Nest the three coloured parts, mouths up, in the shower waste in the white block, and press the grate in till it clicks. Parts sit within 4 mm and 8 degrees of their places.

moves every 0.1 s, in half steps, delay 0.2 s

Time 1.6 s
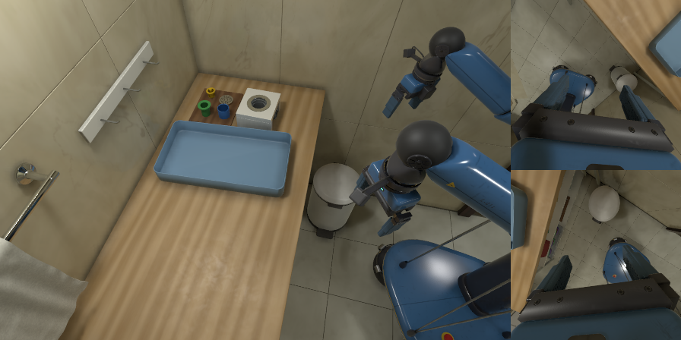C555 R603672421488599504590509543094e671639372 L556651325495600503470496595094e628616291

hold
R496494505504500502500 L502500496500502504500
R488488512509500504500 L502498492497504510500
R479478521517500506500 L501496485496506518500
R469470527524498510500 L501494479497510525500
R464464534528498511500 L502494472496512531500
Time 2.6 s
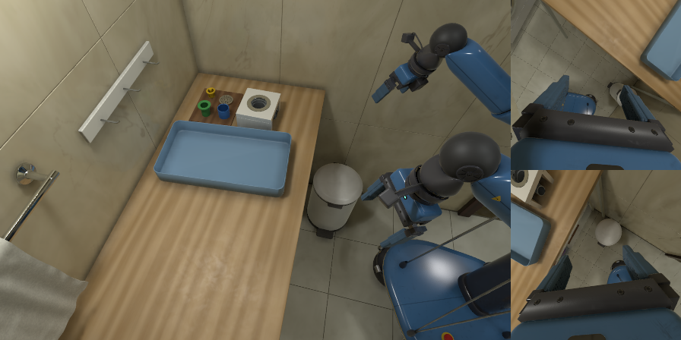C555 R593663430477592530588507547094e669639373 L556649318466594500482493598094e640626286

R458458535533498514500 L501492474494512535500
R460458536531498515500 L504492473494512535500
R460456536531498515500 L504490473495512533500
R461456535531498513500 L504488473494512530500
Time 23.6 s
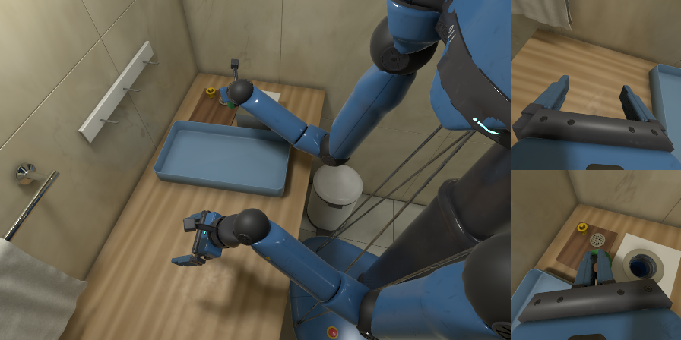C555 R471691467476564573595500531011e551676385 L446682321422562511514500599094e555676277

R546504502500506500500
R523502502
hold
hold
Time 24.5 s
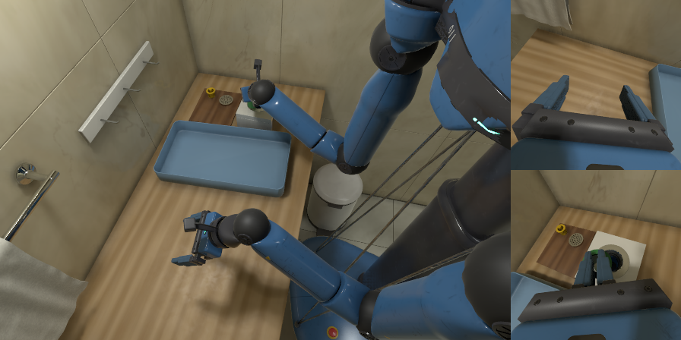C555 R488692468481564574597500525011e561677380 L446682321422562511514500599094e555676277

R524512525
R528522529
R526530528
R515540516
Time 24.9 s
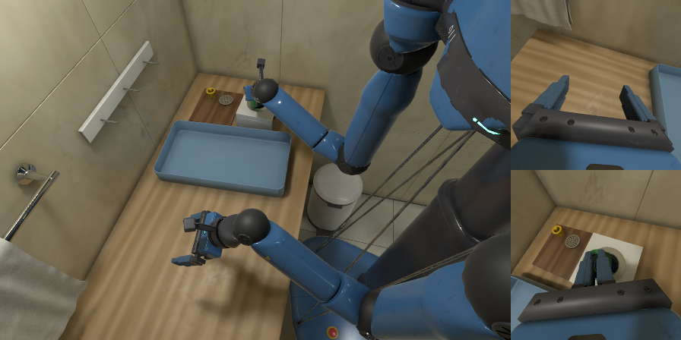C555 R491694471481564574597500525011e562677380 L446682321422562511514500599094e555676277

R505544504
R501538498
R501530498
R500524500
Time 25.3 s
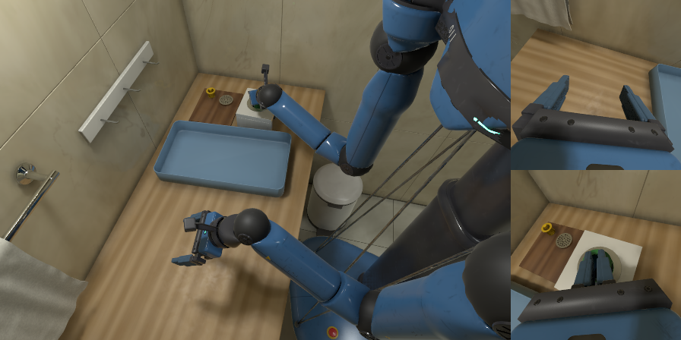C555 R494703474481564574597500525011e563677378 L446682321422562511514500599094e555676277

R500522500
R500522500
R500520500500500500495
R500514500
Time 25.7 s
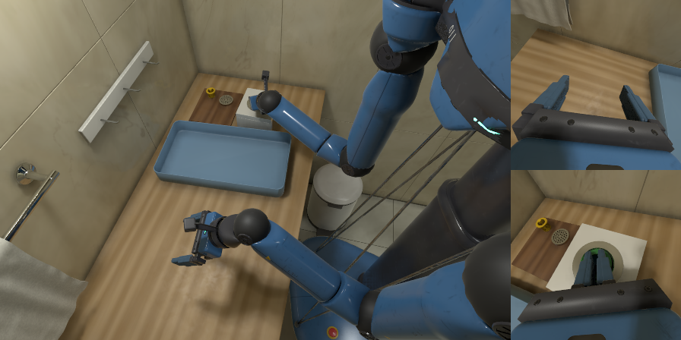C555 R494709474481564574597500525011e564677378 L446682321422562511514500599094e555676277

hold
R501502498
R501500498500500500503
hold
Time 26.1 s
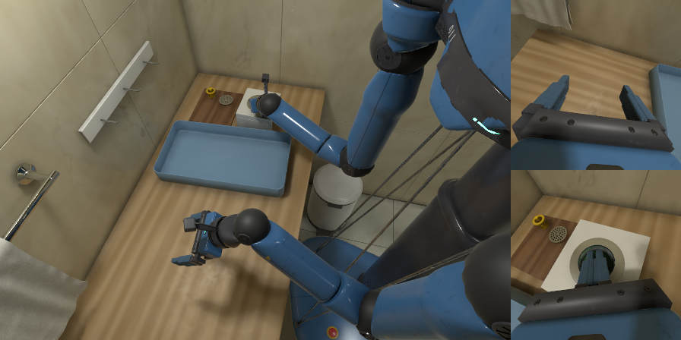C555 R493711474481564574597500525002e564677378 L446682321422562511514500599094e555676277

hold
hold
hold
hold
hold
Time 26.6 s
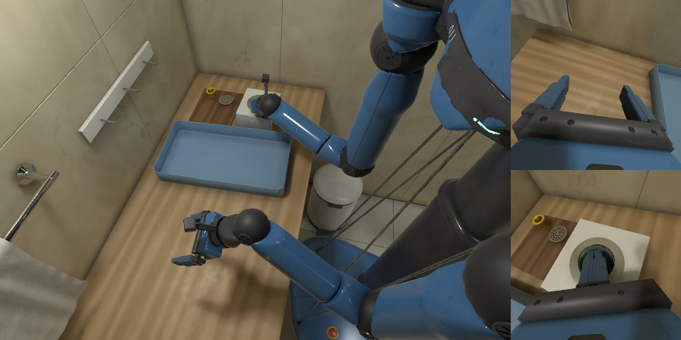C555 R494711474481564574597500525002e564677378 L446682321422562511514500599094e555676277

hold
R500480500
R499458502500500500526
R496434503502496501500
R488424506502492501500
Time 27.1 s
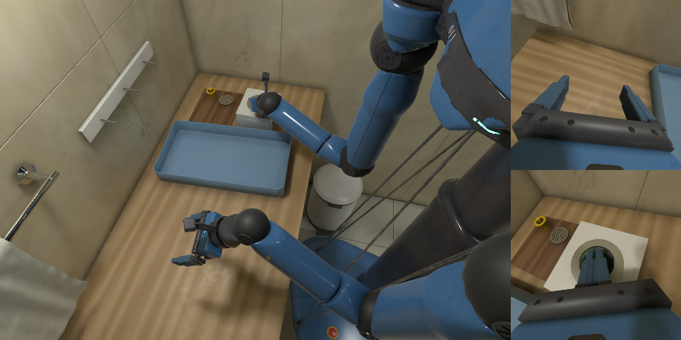C555 R493708474481564574597500525004e564677378 L446682321422562511514500599094e555676277

R460454523504490500500
R428492543504488500500
R415516552504488502500
R416528550504490502500
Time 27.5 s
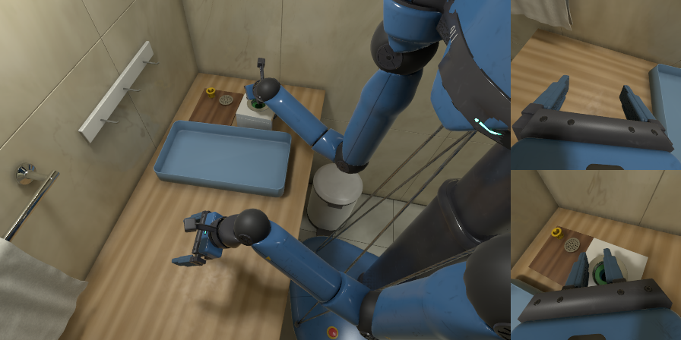C555 R487697478476562574595500531030e561677381 L446682321422561511514500599094e555676277

R417532549504490502500
R417530547504490502500
R417530547504490502500
R417532547504490502500
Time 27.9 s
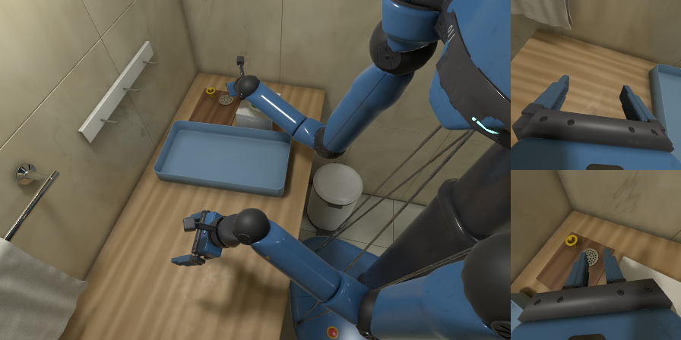C555 R468703489470560574592500538030e548674392 L446682322422562511514500599094e555676277

R421532544501490503500
R429528541501490503500
R445520531502492501500
R464514520502494501500
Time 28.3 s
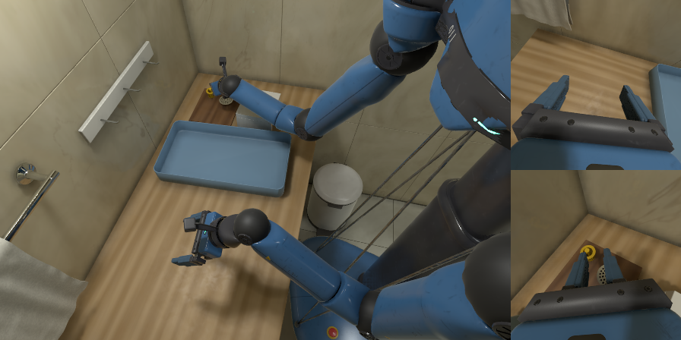C555 R450709500464559573589500545030e533668404 L446682321422562511514500599094e555676277

R482506509
hold
hold
hold
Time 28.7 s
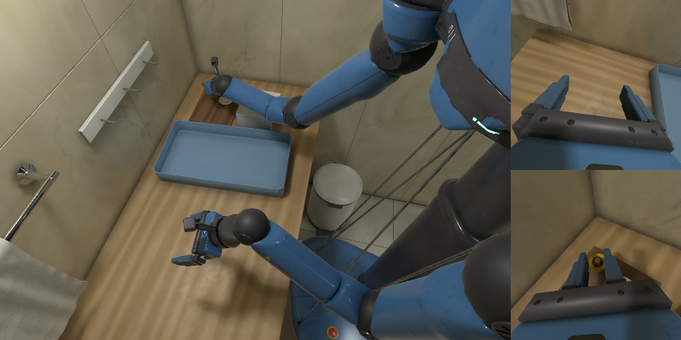C555 R443712504461558572588500548030e526662411 L446682321422562511514500599094e555676277

hold
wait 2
R495510511
R490520520
R492522516
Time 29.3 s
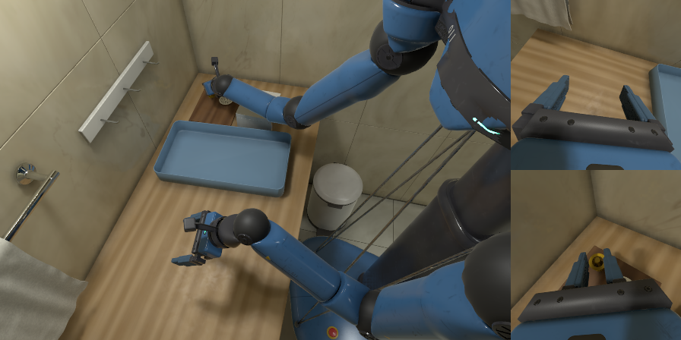C555 R443712504461558572588500548030e526662411 L446682321422562511514500599094e555676277

R496522509500500500479
R498514504
R500504500
hold
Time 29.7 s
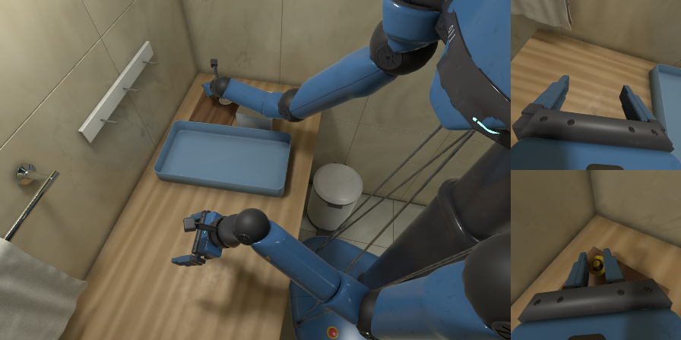C555 R441717507461558572588500548030e522658415 L446682322422562511514500599094e555676277

hold
hold
hold
R500500500500500500497
R500500500500500500497
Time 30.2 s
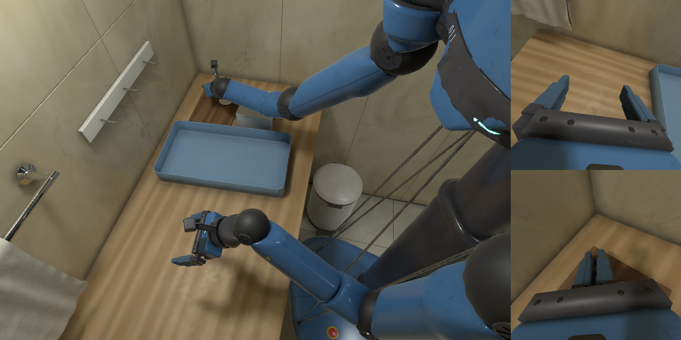C555 R441718507461557572588500548011e521657415 L446682321422562511514500599094e555676277

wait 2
R504482495
R510464489500502500500
R523450476500506500500
R536440462500510500500
